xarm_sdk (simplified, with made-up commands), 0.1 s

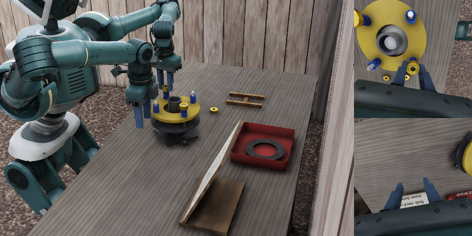R 370 -118 212, 0 0 -100, 0 100 0, 46. L 320 192 160, 0 0 -100, -97 26 0, 27. Base. Camera 861 -1167 898, -30 81 -51, 94 33 -3
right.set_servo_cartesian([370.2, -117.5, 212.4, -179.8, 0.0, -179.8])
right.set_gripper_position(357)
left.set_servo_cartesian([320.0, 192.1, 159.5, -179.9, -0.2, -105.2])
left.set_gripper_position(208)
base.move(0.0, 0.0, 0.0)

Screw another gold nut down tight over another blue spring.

right.set_servo_cartesian([370.0, -117.6, 212.5, -179.8, 0.0, -179.8])
left.set_servo_cartesian([320.3, 192.2, 158.7, -179.9, -0.2, -133.7])
left.set_gripper_position(3)
